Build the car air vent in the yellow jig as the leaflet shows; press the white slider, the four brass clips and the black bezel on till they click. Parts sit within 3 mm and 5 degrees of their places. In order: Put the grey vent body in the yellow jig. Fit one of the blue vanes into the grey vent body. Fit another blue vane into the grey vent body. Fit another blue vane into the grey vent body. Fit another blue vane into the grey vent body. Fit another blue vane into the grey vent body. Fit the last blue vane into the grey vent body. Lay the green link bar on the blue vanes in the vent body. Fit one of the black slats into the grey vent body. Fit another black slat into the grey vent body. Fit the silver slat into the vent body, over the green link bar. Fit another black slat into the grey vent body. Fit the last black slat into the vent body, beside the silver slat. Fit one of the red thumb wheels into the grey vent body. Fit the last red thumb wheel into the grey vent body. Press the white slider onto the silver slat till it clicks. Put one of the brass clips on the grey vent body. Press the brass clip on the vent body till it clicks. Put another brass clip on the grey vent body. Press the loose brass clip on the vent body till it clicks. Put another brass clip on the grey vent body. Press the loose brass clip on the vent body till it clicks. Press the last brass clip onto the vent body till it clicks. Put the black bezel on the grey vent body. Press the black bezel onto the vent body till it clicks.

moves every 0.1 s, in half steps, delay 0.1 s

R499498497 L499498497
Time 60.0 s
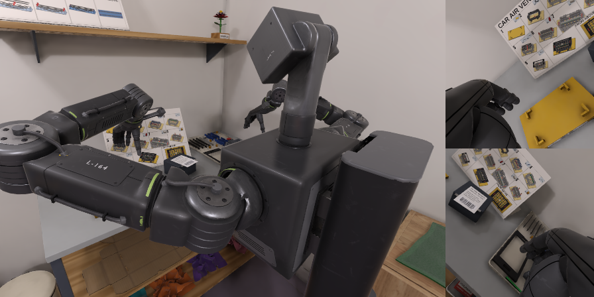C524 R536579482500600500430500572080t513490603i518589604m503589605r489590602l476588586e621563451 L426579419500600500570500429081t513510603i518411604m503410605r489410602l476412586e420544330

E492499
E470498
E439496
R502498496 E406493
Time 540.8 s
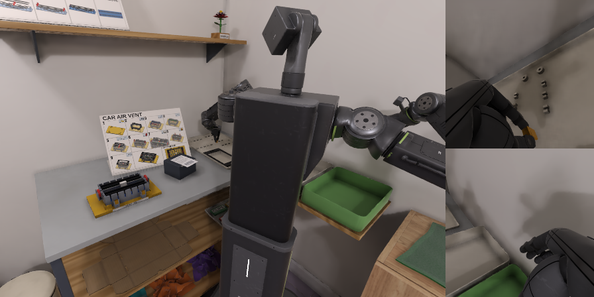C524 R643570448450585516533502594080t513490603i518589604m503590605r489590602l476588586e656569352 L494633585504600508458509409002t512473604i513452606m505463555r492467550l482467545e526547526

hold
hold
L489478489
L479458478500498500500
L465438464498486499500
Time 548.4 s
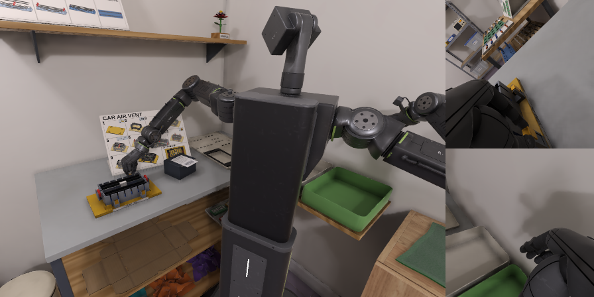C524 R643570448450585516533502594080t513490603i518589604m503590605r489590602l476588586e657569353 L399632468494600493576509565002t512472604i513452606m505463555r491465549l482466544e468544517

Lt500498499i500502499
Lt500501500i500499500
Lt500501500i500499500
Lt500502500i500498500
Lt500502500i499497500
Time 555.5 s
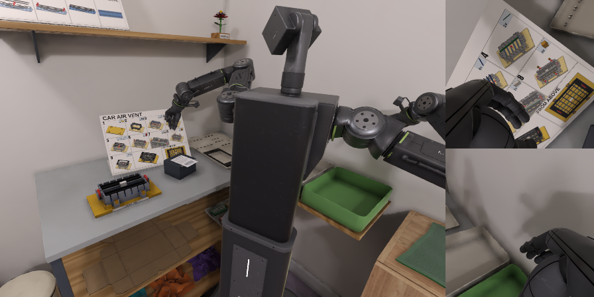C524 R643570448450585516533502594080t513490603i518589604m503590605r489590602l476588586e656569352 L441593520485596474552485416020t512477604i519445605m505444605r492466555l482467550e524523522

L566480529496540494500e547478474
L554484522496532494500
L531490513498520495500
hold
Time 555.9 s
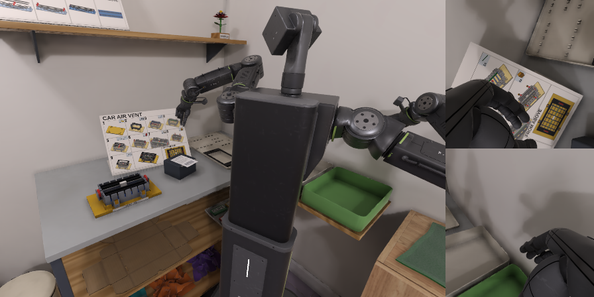C524 R643570448450585516533502594080t513490603i518589604m503590605r489590602l476588586e657569353 L452589525482595476531482407020t512477604i519445605m505444605r492466555l482467550e533519518

L502498501
hold
hold
hold
B496499501
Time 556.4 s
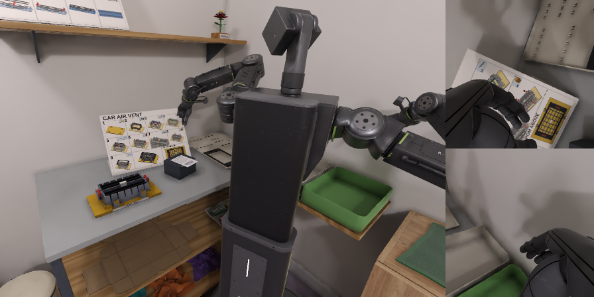C524 R643570448450585516533502594080t513490603i518589604m503590605r489590602l476588586e657569353 L453589525483596476529482406020t512477604i519445605m505444605r492466555l482467550e534518517

B486496505
B472491511
B459487516
B450484519
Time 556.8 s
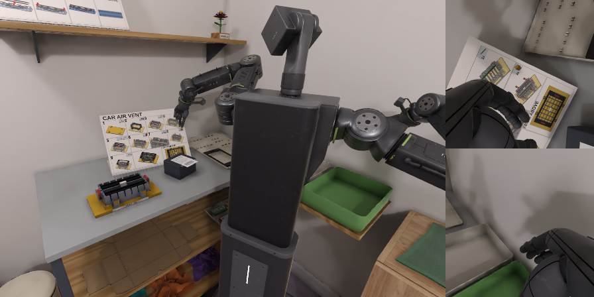C524 R640570443450585514531502595080t513490603i518589604m503590605r489590602l476588586e656569348 L449590516483595475531481407020t512477604i519445605m505444605r492466555l482467550e530518511

B447483520
B448483520
L504502506 B455485518
B466489514
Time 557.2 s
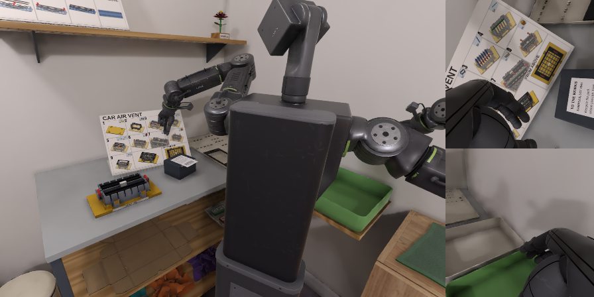C524 R633570421449585511524502597080t513490603i518589604m503590605r489590602l476588586e655569329 L437589481485596475537482409020t512477604i519445605m505444605r492466555l482467550e518518481

B479494508
hold
hold
hold
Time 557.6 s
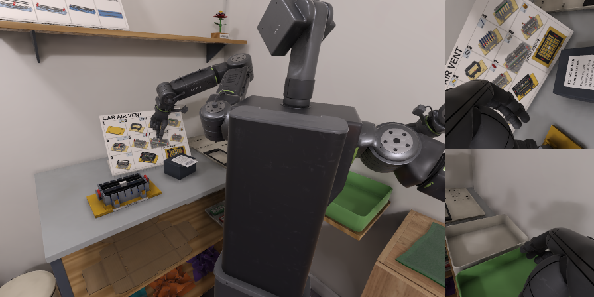C524 R631570417449585511523501597080t513490603i518589604m503590605r489590602l476588586e655569325 L435589474485596475538482409020t512477604i519445605m505444605r492466555l482467550e516518475

hold
hold
hold
hold
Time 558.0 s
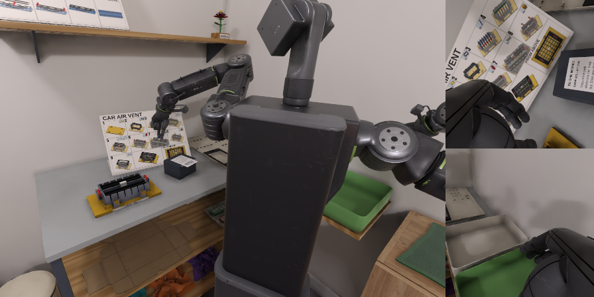C524 R631570418449585511523502597080t513490603i518589604m503590605r489590602l476588586e655569325 L435589475485596474538482409020t512477604i519445605m505444605r492466555l482467550e516518476

hold
L509512516502508496500
L523526533504516493500
L537542554506528489500
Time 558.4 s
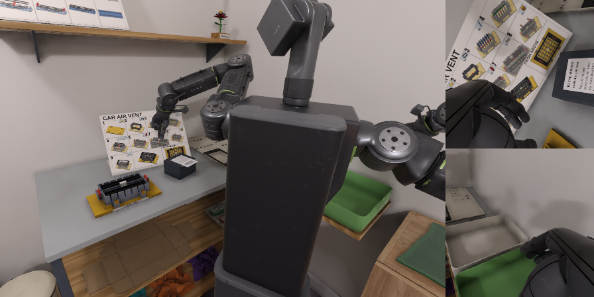C524 R632570418449585510523502597080t513490603i518589604m503590605r489590602l476588586e655569325 L436590477486596475536482409020t512477604i519445605m505444605r492466555l482467550e516518476

L549554569508536486500
L557560580510540485500
L560564587511542483500e497520510
L562564588511544483500
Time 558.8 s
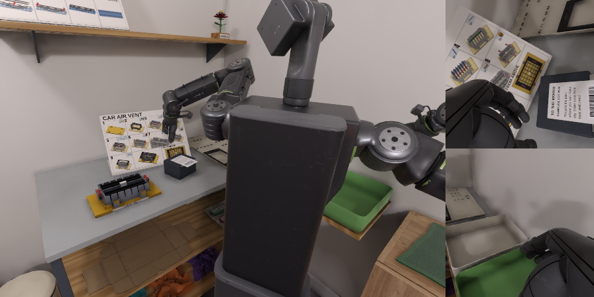C524 R632570418449585511523502597080t513490603i518589604m503590605r489590602l476588586e655569325 L446600491489598483513484402020t512477604i519445605m505444605r492466555l482467550e517523477

L566562585512544482500e487522511
L570558585511544483500e480506507
L574554585511544483500e480504507
L581550586509542487500e492514507
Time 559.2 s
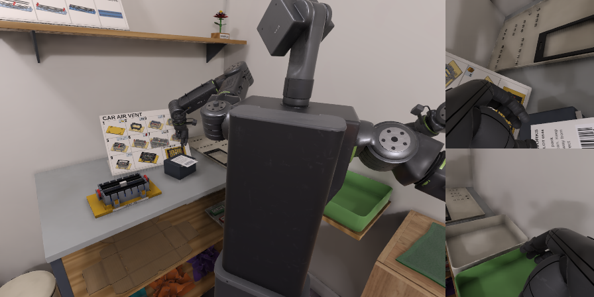C524 R631570418449585511523502597080t513490603i518589604m503590605r489590602l476588586e655569325 L457611506495599490486489402020t512477604i519445605m505444605r492466555l482467550e514525479

L588548586510542490500e508528506
L595546585508540493500e518534505
L600542585508540493500
L602538584507540495500
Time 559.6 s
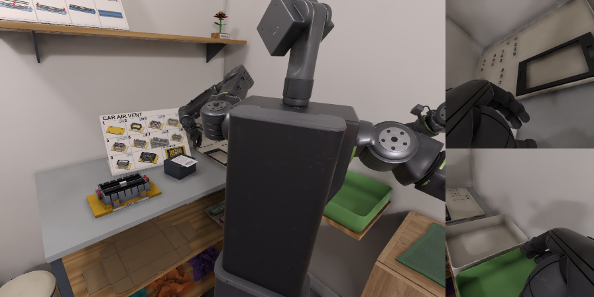C524 R631570418449585511523502597080t513490603i518589604m503590605r489590602l476588586e655569325 L473619521498600495462494407020t512477604i519445605m505444605r492466555l482467550e516530480

L603536583507540495500
L601536582508540493500
L604536581508540493500
L604536581510540494500
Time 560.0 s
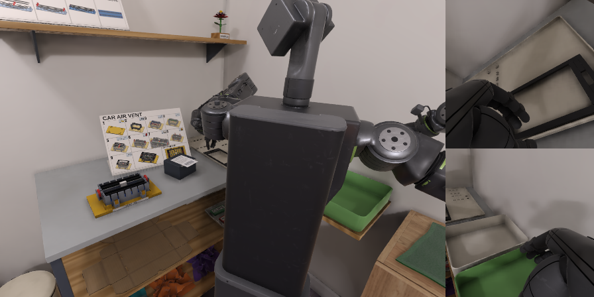C524 R632570418449585511523502597080t513490603i518589604m503590605r489590602l476588586e655569325 L488624533500600498444498417020t512477604i519445605m505444605r492466555l482467550e519536480

L602536580509538496500
L594536575507534495500
L582536567507530495500
L563536552506520497500
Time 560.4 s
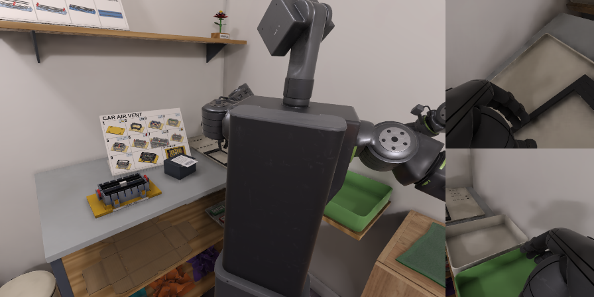C524 R632570418449585511523502597080t513490603i518589604m503590605r489590602l476588586e655569325 L505631547502600501428503431020t512477604i519445605m505444605r492466555l482467550e520546481

L544534537
L524522522
hold
hold
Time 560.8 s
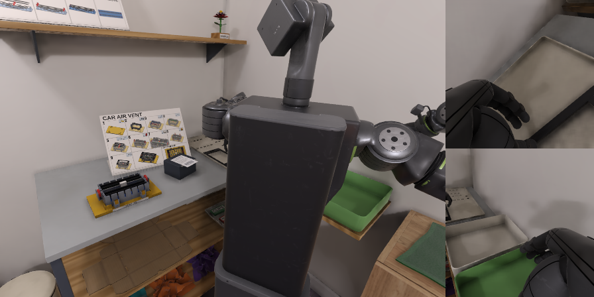C524 R631570418449585511523502597080t513490603i518589604m503590605r489590602l476588586e655569325 L513636553503600503423504436020t512477604i519445605m505444605r492466555l482467550e518555482

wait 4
L496500498
hold
hold
hold
L501516494
L503530490
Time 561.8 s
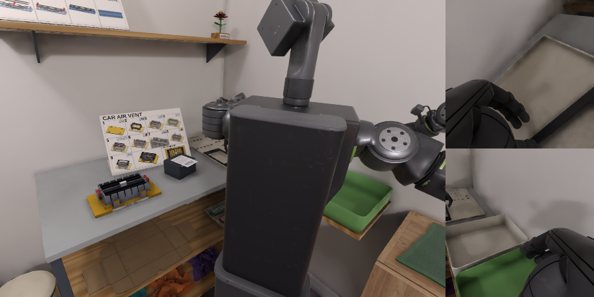C524 R632570418449585511523502597080t513490603i518589604m503590605r489590602l476588586e655569325 L513636554504600503423505436020t512477604i519445605m505444605r492466555l482467550e517556482

L503540490e490526501
L501536494
L499524497
hold
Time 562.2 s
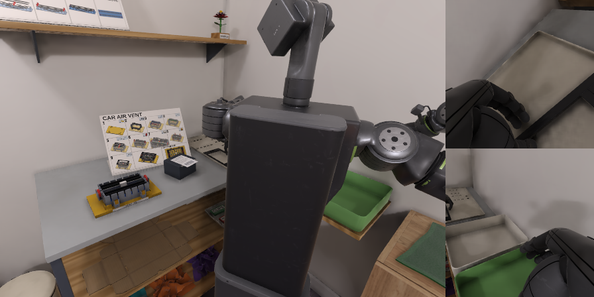C524 R632570418449585511523502597080t513490603i518589604m503590605r489590602l476588586e655569325 L513642552504600503423505436020t512477604i519445605m505444605r492466555l482467550e516559482

L498504499
hold
hold
Lt501497500i500502500m500502500
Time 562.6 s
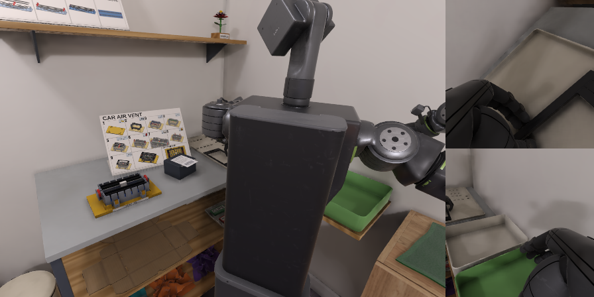C524 R632570418449585511523502597080t513490603i518589604m503590605r489590602l476588586e655569325 L513643552503600503423505436020t512477604i519445605m505444605r492466555l482467550e516560482

Lt500495500i500504500m500504500
Lm500504500
Lt500495500i500504500m500504500
Lt500494500i500505500m500504500
Lt500494500m500505500
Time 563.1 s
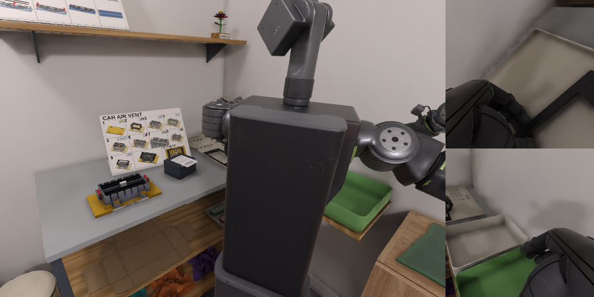C524 R632570418449585511523502597080t513490603i518589604m503590605r489590602l476588586e655569325 L513643552503600503423505436014t512475605i520449605m505448605r492466555l482467550e516560482

Lt501496499i500501500m500501500
Lt501489496i499504498m500504498r500500499l501500499
Lt502481492i499508496m499507496r500500497l501500498
Lt503477491i498510496m499509496
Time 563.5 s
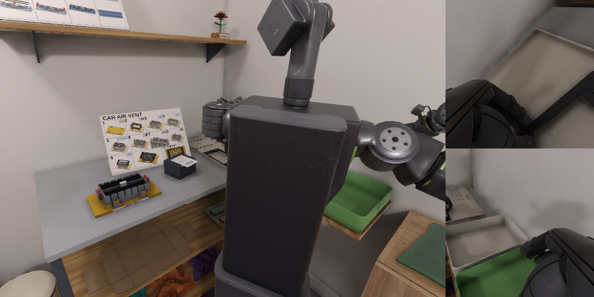C524 R632570418449585511523502597080t513490603i518589604m503590605r489590602l476588586e655569325 L513643552503600503423505436007t512472604i519452605m505451605r492466555l482467550e516560482

Ll501500498
Lt502480492m500509495r500500498l501500498
Li499510496r500500498
Lr500500498l500500498
Lm499509496r500500498l500500498
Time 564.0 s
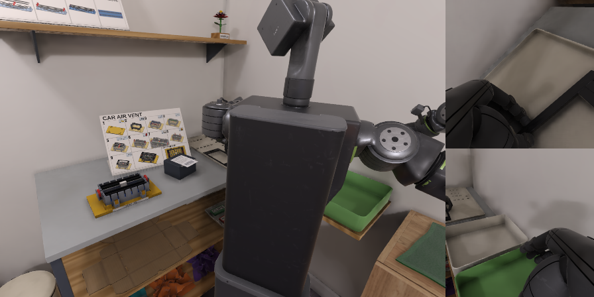C524 R632570418449585511523502597080t513490603i518589604m503590605r489590602l476588586e655569325 L513643552503600503423505436006t512470604i519452605m506452604r492466551l483467547e516560482

hold
Lr500500498l500500498
L498494499497500501500
L500476500494500506500
L500458500490500510500
L500448500491500513500r500499499l500499499
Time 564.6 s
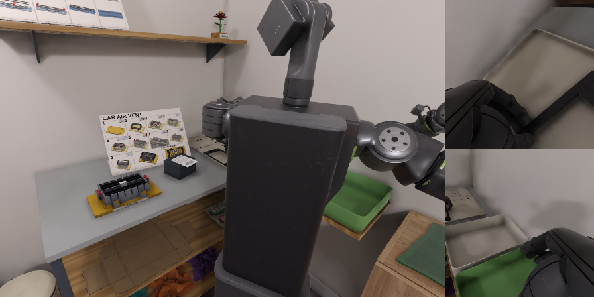C524 R632570418449585510523502597080t513490603i518589604m503590605r489590602l476588586e655569325 L513642552503600502423503436006t512470604i520452605m505452604r492466549l482467544e516559482

L501456498492500511500
L498472499
L498488499
L498496499r500499499l500499500
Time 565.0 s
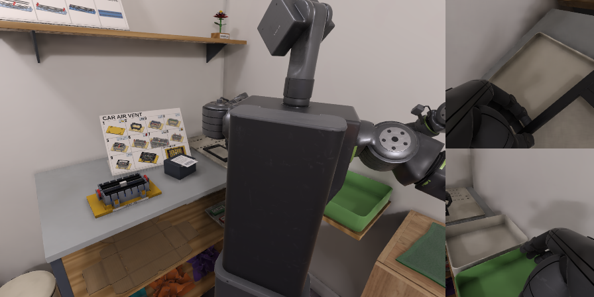C524 R632570418449585511523502597080t513490603i518589604m503590605r489590602l476588586e655569325 L513635552496600497423495436006t512470604i520452605m505452604r492465548l482466543e520555481

hold
hold
hold
hold
L487478491
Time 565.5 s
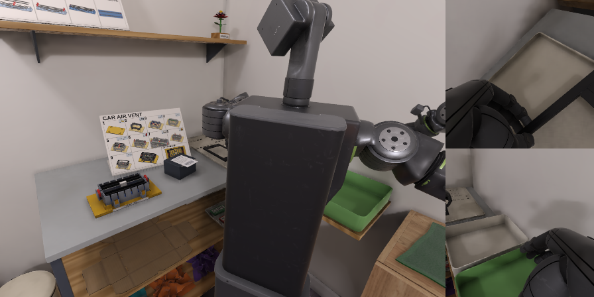C524 R632570418449585511523502597080t513490603i518589604m503590605r489590602l476588586e655569325 L513635552496600497423495436006t512470604i520452605m505452604r492465547l482465543e520555481

L471456482498498499500
L446436466498490499500e507438499
L421430453496480500500e504428497
L404426442494472499500e498420495
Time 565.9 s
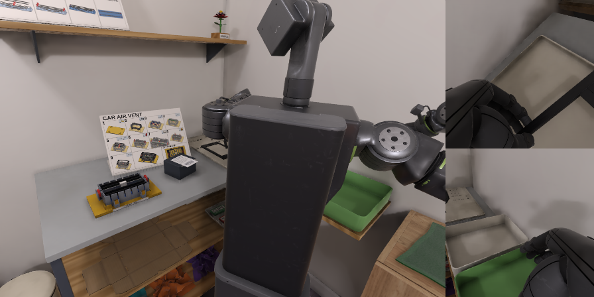C524 R632570418449585510523502597080t513490603i518589604m503590605r489590602l476588586e655569325 L509629550496600497424495435006t512470604i520452605m505452604r492465547l482465543e521549481

L395428437494468499500
L393430433494466499500
L392432431494466499500e480436494
L391434428494468499500e463426494
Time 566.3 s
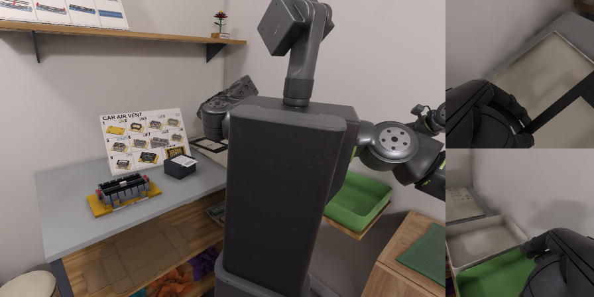C524 R631570418449585510523502597080t513490603i518589604m503590605r489590602l476588586e655569325 L493617540498600494437494423006t512470604i520452605m505452604r492465547l482465543e521536480

L393440424494468499500e455424492
L391446419497464501500
L393450415501462503500
L395454412506460506500
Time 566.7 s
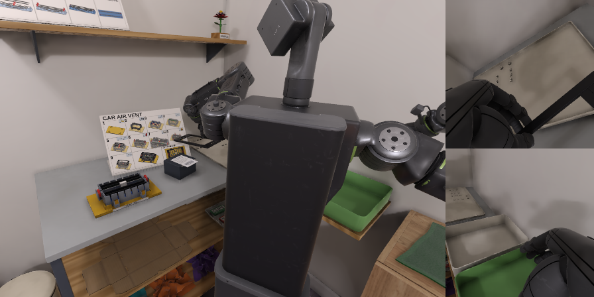C524 R631570418449585510523502597080t513490603i518589604m503590605r489590602l476588586e655569325 L475607528500600492453493412006t512470604i520452605m505452604r492465547l482465543e514524478

L395458407508460506500e473458488
L396462406508460506500e464456487
L395464403507460508500e444444481
L395470403507460508500e438448480
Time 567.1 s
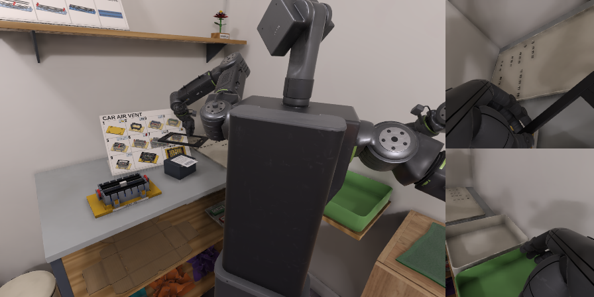C524 R632570418449585510523502597080t513490603i518589604m503590605r489590602l476588586e655569325 L458600514498600496475496403006t512470604i520452605m505452604r492465547l482465543e509516476

L395476400507458508500e438462485
L395486400508458506500e438482492
L394494402508456506500e433494498
L395506405504456505500e425506500
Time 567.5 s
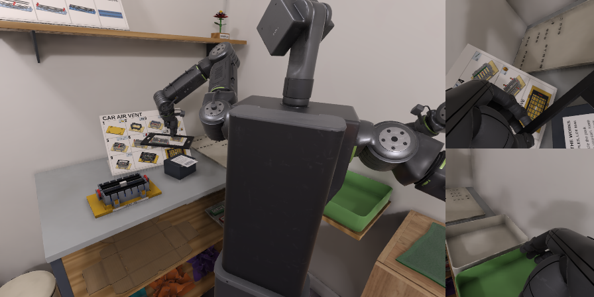C524 R631570418449585511523502597080t513490603i518589604m503590605r489590602l476588586e655569325 L438595496494600501501501400006t512470604i520452605m505452604r492465547l482465543e496509474

L394518406502454501500e417514503
L394532406497452496500e409526501
L396546410496452495500e404536501
L399558414494452494500e402544497
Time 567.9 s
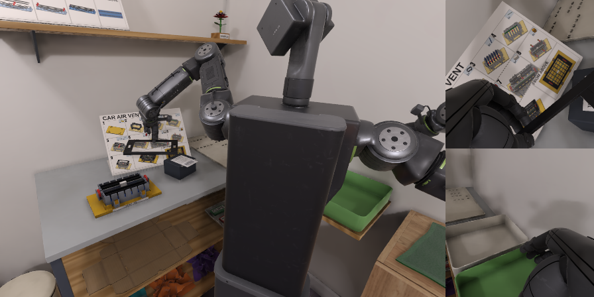C524 R631570418449585511523502597080t513490603i518589604m503590605r489590602l476588586e655569325 L423598482494600501524503403006t512470604i520452605m505452604r492465547l482465543e485511474

L401566417496452495500
L403570418497452494500
L407570423497454494500
L421570432496462495500
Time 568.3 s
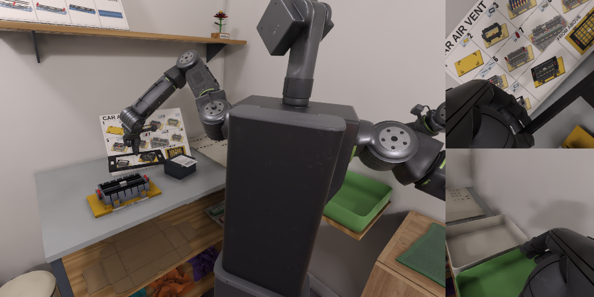C524 R631570418449585511523502597080t513490603i518589604m503590605r489590602l476588586e655569325 L406608469498600498550499413006t512470604i520452605m505452604r492465547l482465543e468519473

L438568446496472498500
L457562461498484499500
L471552473
L483534484
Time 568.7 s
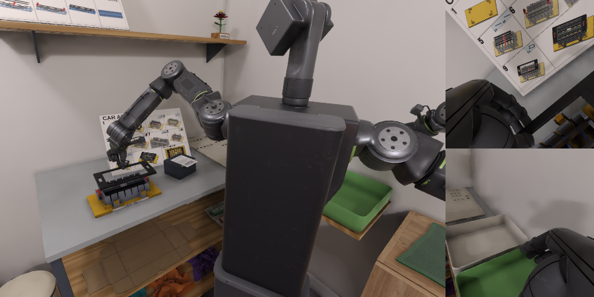C524 R631570418449585511523502597080t513490603i518589604m503590605r489590602l476588586e655569325 L395620459502600496564496424006t512470604i520452605m505452604r492465547l482465543e455527469

hold
hold
hold
hold
